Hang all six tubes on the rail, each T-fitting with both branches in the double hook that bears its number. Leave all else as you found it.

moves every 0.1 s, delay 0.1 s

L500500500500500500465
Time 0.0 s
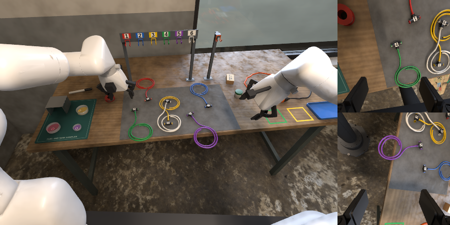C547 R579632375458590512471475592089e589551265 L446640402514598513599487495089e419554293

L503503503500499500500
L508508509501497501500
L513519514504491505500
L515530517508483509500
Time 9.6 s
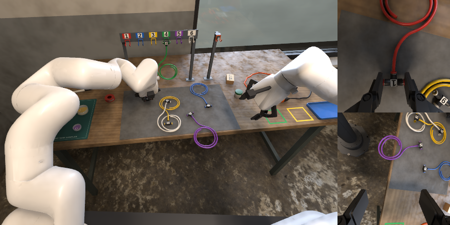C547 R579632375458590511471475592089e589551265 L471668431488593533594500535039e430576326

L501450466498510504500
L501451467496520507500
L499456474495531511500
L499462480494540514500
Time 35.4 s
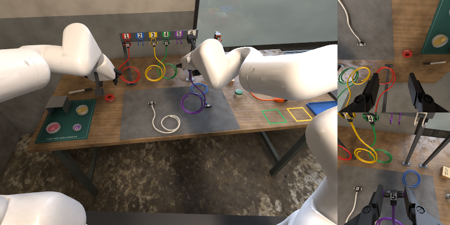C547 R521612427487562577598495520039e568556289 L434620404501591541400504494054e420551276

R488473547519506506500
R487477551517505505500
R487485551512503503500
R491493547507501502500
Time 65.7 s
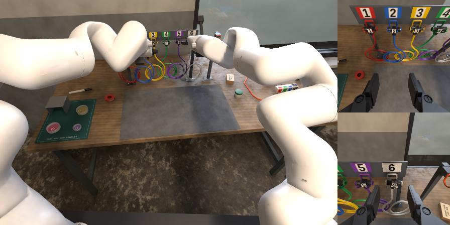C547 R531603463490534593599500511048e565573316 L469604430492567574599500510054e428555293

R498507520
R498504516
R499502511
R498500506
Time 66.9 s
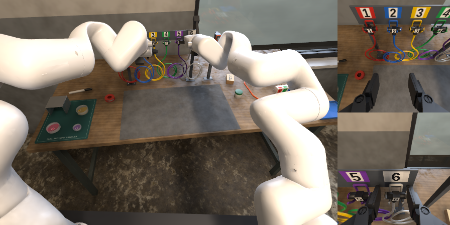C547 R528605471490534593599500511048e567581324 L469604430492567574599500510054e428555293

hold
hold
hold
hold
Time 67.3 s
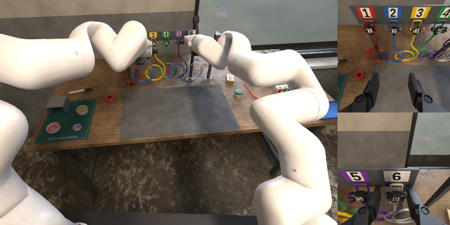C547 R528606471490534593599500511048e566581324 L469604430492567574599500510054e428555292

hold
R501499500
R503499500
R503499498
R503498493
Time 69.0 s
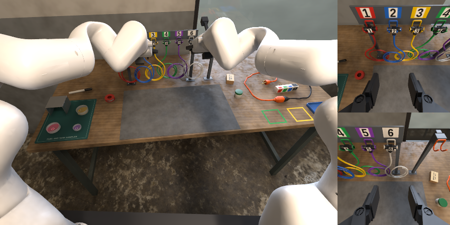C547 R535602439492564576599500511054e578558298 L469604430492567574599500510054e428555292

hold
hold
hold
hold
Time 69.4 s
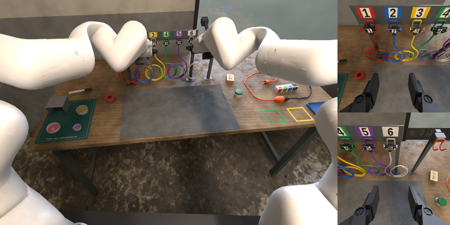C547 R535602438492564576599500511054e578558297 L469604430492567574599500510054e428555293

hold
hold
hold
hold
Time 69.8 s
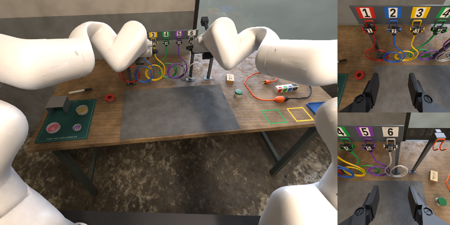C547 R535602438492564576599500511054e578558298 L469604430492567574599500510054e428555293

done
